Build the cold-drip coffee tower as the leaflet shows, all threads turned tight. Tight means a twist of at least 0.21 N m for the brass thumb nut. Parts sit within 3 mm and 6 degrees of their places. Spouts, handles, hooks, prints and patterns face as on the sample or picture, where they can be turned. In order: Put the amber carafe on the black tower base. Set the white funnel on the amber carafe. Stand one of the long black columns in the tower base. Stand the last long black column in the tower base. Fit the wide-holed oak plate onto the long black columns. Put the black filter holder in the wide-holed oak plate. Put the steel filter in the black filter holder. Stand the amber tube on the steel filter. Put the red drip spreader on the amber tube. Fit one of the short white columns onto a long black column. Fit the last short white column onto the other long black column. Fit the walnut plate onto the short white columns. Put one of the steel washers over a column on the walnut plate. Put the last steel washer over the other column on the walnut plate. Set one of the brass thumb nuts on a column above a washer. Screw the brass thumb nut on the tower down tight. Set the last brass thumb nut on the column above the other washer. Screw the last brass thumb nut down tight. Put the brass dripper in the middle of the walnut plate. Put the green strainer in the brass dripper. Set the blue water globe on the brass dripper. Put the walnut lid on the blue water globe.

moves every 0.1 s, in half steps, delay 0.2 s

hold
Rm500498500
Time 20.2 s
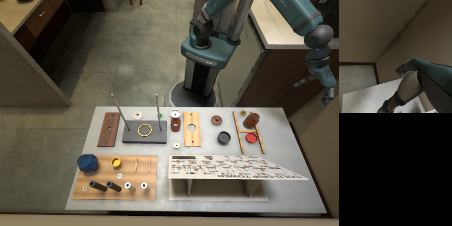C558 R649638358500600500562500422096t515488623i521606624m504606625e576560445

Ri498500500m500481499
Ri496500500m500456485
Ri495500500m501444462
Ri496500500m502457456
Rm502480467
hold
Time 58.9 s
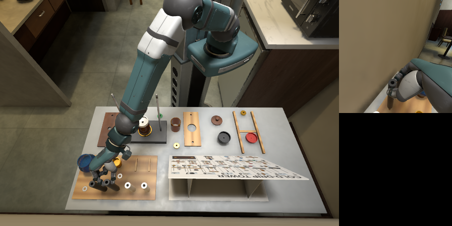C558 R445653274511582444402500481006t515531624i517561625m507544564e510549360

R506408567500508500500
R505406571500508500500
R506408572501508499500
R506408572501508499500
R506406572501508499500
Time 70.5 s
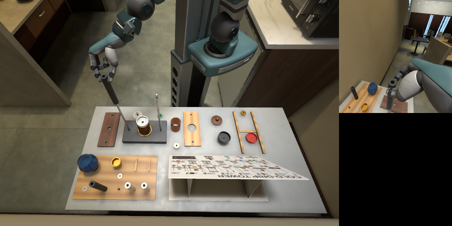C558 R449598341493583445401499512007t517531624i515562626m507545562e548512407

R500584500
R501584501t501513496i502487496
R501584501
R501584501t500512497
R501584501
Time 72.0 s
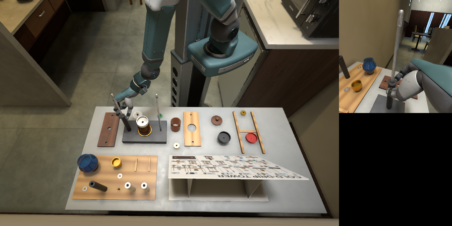C558 R449656342492583445401499512007t517531624i515562626m507545562e509532385

hold
R500500500500500500500
Rt499511497
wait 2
Rt499507498i501492498
Rt500501500i500499500
Rt500498500i500502500
Rt500496500i500504500
Rt500492500i500508500m500500502
Rt499493499i500508499
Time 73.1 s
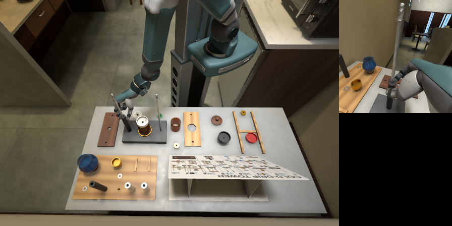C558 R449657342492583445401499512010t517529625i515564626m507545562e508533385

R500498500t499496500i500505500m500499508
Rm500498508
Rt499500500m500499508
Ri500499500
hold
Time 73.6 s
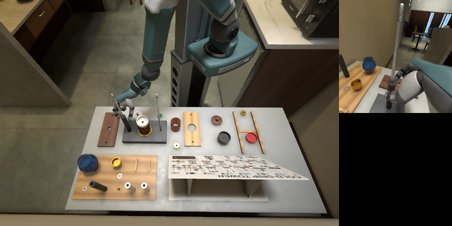C558 R449657342492583445401499512020t516523625i515572626m507543570e508533385

Rm499500502
hold
R500496506
R504482518501504499500
R505468534500506497500
R504454544500510500500
R491446542500510500500
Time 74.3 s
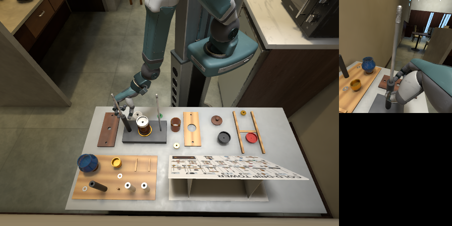C558 R449655344492583445401499513019t515523624i515571626m506543574e511530388

R476442529500508500500
R456438512500506500500
R436436489500504500500
R425438469
R424446448499498499500
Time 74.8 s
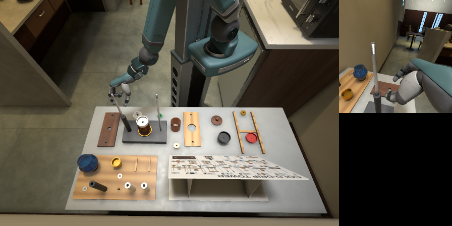C558 R443640351488583446402499520019t515523624i515571626m506543574e519523395

R433458431500494500500
R446472413500490500500
R460486402500488500500
R473500395500486500500
R484510392499486501500
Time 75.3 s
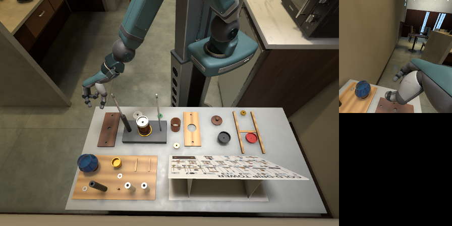C558 R428629336491583445401500516019t515523624i515571626m506543574e516525392

R494522391497486500500
R503532394497486500500
R511542397499486501500
R514548400499486501500
R515550401499486501500
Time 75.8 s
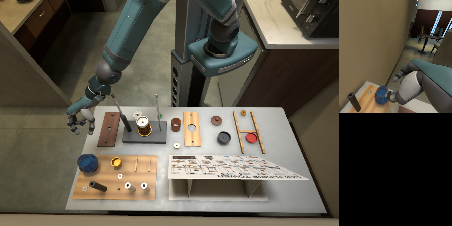C558 R424633309499583444400501504019t515523624i515571626m506543574e509535379

R517550403499486501500
R518550404499488501500
R518546413499488501500
R512536432499492501500
R508524456
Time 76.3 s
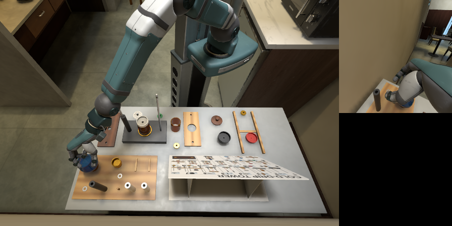C558 R428645284505582444400501491019t515523624i515571626m506543574e505549365

R506510480500498500500
hold
hold
R500500500
hold
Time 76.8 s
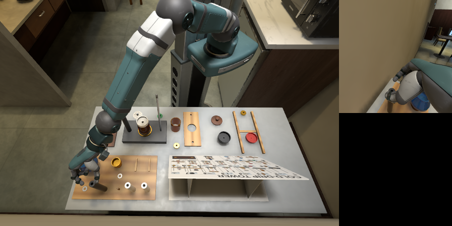C558 R430651274508582444401501487019t515523624i515571626m506543574e504557360

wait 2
R497514500
R496528499
R497540500
R499542501499500501500
R499538501
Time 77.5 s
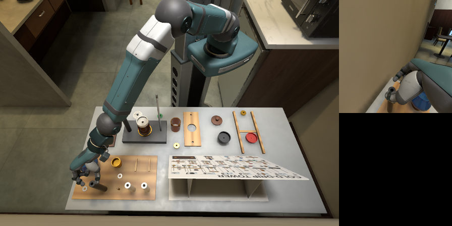C558 R429655273508582444401501487019t515523624i515571626m506543574e503559359

R500532500
R500520500
hold
hold
hold
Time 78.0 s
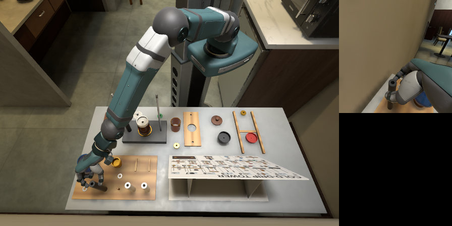C558 R429663273507582443401500487019t515523624i515571626m506543574e501565357

Rt500505500i500493499
hold
Ri500494500
Rt500504500i500496500
Rt500504500i500496500
Ri500495500
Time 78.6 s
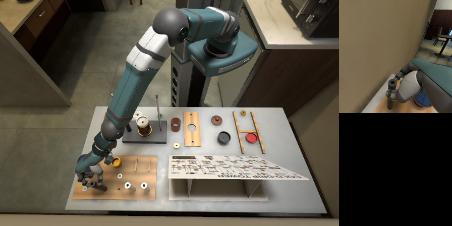C558 R429663273507582443401500487012t516527624i515565625m506543574e501564357

Rt499500500i500499500
Rt500510497i501490497m500500498
Rt501521493i503480492m500500497
Rt503528489i505474488
Rm500500497
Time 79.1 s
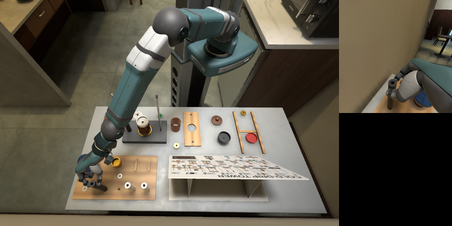C558 R429662273507582443401500487008t515530624i515562625m506543574e501564357

Rt503527489i505474488m500500497
Ri505474489m500500497
Rm500500497
hold
R500488500t503526490i505473488m500500497
R500468500
R501454501m500500497
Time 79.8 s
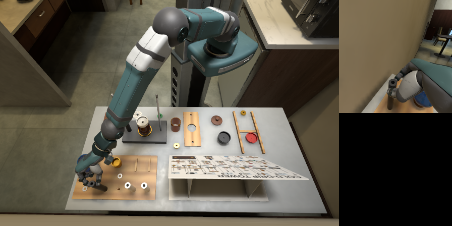C558 R429663273507582443401500487006t515532624i515561625m506544568e501565357

R503452506
R510448516m500501497
R519434529500502500500
R529422541
R535414550501502499500
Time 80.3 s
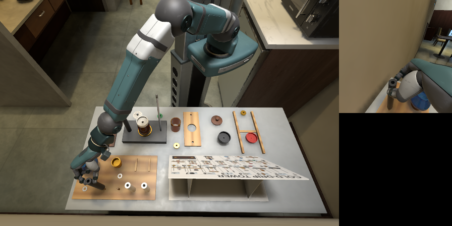C558 R430652275507582443401500487006t515532624i516561625m506544564e504557360

R538412553501502499500
R539412551
R540412553500502500500
R539412554
R540412556501502499500
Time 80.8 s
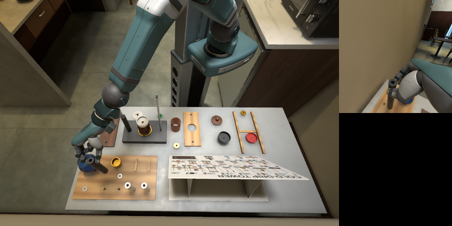C558 R438631287506582443401500489006t515532624i516561625m506545563e514536372

R542414557501502499500
R543416558501502499500
R542418557501502499500t504526490
R538428550501502499500
R529446539
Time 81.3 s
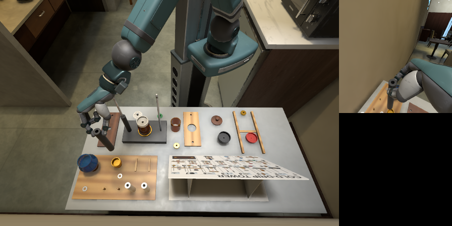C558 R448608302505582443400500491006t515532624i516561625m506545563e530520388

R518468521
R507486507
R501496501
hold
hold
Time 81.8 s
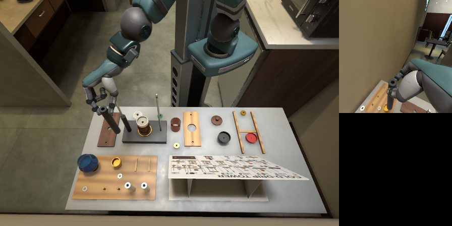C558 R455596311504582443400500493006t516531624i516561625m506545563e540515397

B498500503
B491500512
B481500525
R500500503 B470499538
B461498550
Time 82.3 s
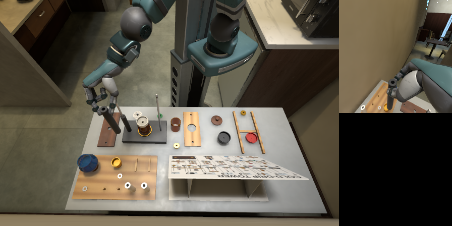C558 R456596310505583444400500491006t516531624i516561625m506545563e540515398

R501500499 B453497560
B447497568
B442496573
B439496578
B438495579
